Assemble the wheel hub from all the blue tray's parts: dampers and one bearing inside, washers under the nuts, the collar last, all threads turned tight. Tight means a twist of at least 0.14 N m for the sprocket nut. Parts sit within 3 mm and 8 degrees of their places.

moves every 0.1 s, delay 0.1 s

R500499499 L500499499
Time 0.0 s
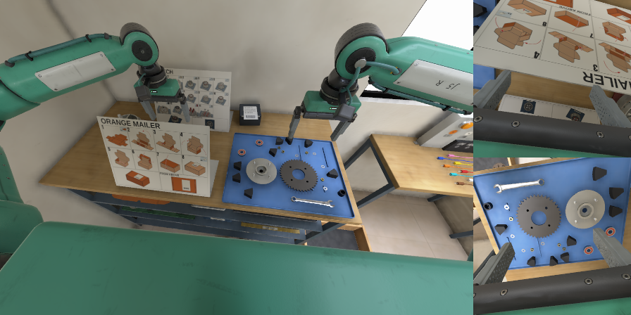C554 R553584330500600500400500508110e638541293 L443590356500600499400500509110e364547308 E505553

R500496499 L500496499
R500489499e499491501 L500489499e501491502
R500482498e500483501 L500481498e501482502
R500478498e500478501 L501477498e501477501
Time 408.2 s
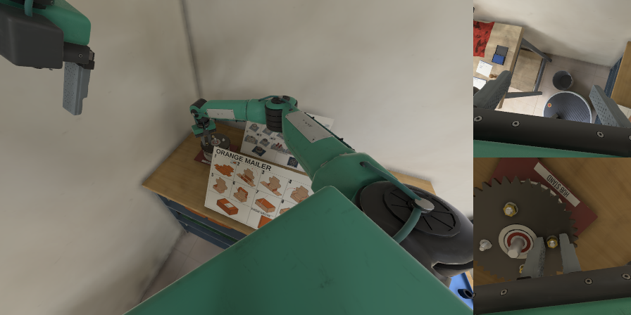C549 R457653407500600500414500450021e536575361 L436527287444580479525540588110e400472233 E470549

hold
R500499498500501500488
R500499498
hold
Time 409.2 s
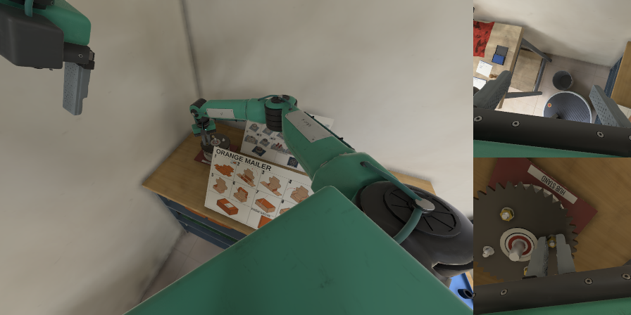C549 R457653407500600500401500483012e536574362 L436527287444580479525540588110e400472233 E470549

R500499498500558501500
R500500498500559501500
R501500498501559500500
R501500498501560500500
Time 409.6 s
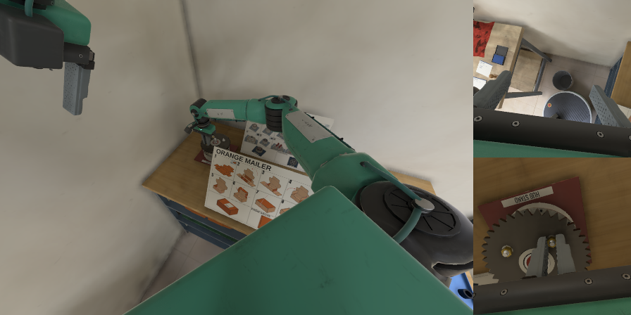C549 R457653407500600500423500564012e536575361 L436527287444580479525540588110e400472233 E470549

R500500498500559500500e495499499
R500500499500559501500
R500500498501559501500
R501500498501559500500
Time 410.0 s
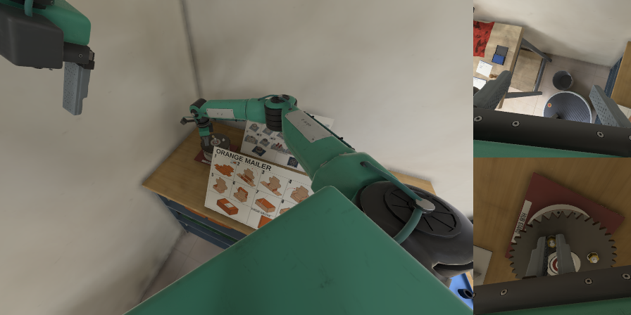C549 R457653407500600500489500599012e536574362 L436527287444580479525540588110e400472233 E470549

R501500498500560500500
R501500498500560500500
R501500498500559500500
R500500498500559500500
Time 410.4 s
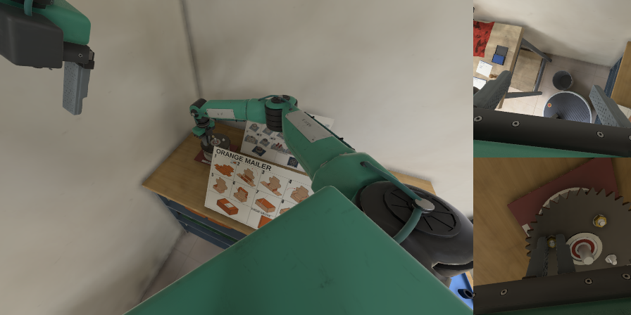C549 R457653407500600500570500572012e536574362 L436527287444580479525540588110e400472233 E470549

R500500498500558500500
R500500498501559500500
R500500498501559500500
R500500498500559501500
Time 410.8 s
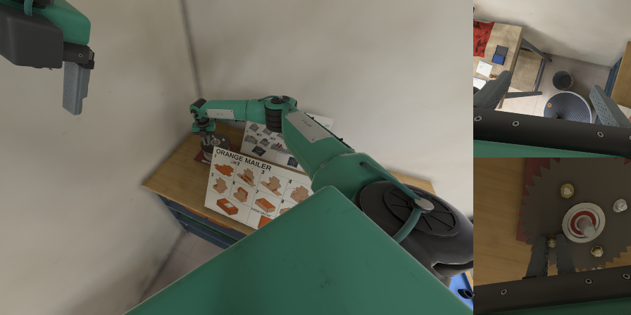C549 R457653407500600500600500493012e536575361 L436527287444580479525540588110e400472233 E470549

R500500498500559501500
R500500498500559500500
R500500498500559500500
R500500498500560500500e496500499
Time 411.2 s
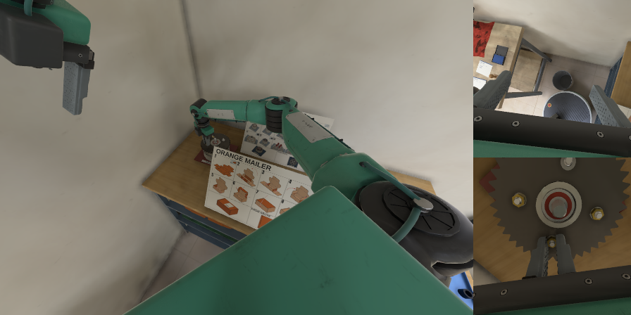C549 R457653407500600500559500419012e536576361 L436527287444580479525540588110e400472233 E470549

R500500498500544500500
R500500498500520500500
hold
hold
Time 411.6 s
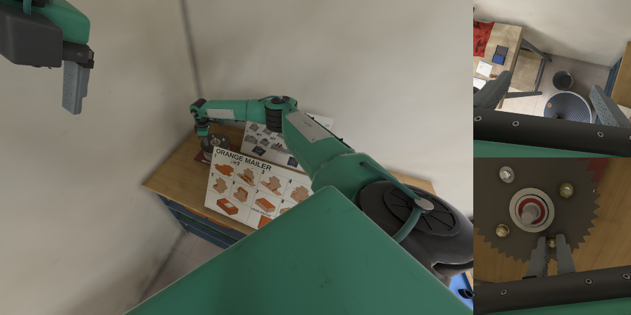C549 R457653407500600500501500400012e536575361 L436526287444580479525540588110e400472233 E470549

R500500498501500500510
R500500498501500500509
hold
hold
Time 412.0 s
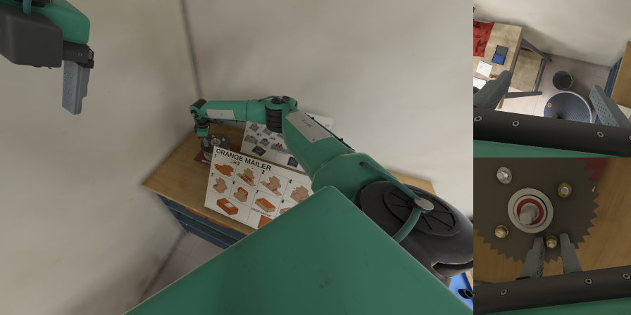C549 R457653407500600500500500400022e536575361 L436526287444580479525540588110e400472233 E470549

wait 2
R500499499500494500500
R500499499500473500500
R500499499499452500500
R501499499499443500500
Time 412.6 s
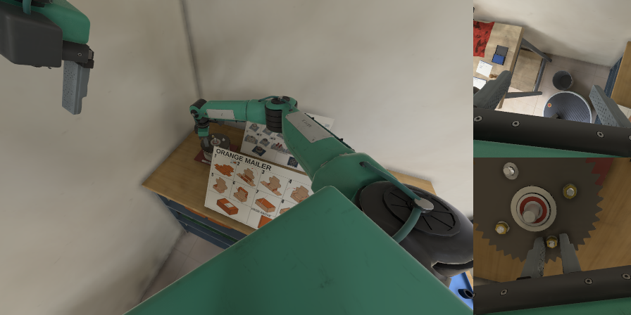C549 R457653407500600500517500401021e536575361 L436526287444580479525540588110e400472233 E470549

R501499498500442500500
R500499499501441500500
R500498499500441500500
R500498499500441499500
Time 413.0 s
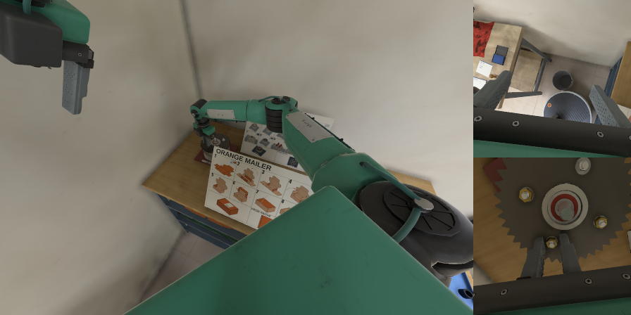C549 R457653407500600500586500448021e536575361 L436526287444580479525540588110e400472233 E470549

R500499498500441500500
R500499498500441500500
R501499499500441500500
R500498499500441500500
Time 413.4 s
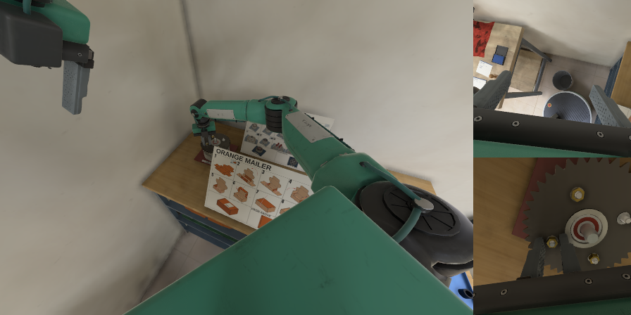C549 R457653407500600500595500532021e536575361 L436526287444580479525540588110e400472233 E470549

R500499499500441500500
R500499498500441500500
R500499498500441500500
R501499499500441500500
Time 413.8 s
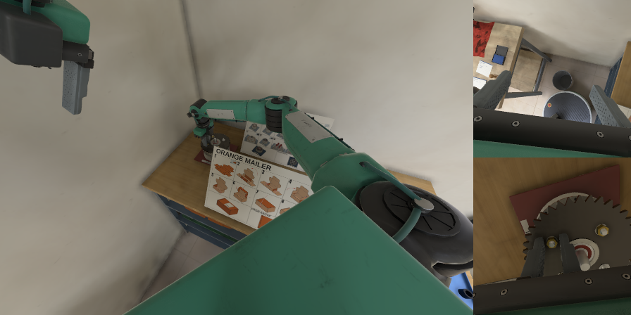C549 R457653407500600500536500593021e536575361 L436526287444580479525540588110e400472233 E470549

R501498499500441499500
R500498498500441499500
R499499498500441500500
R500499499499441500500
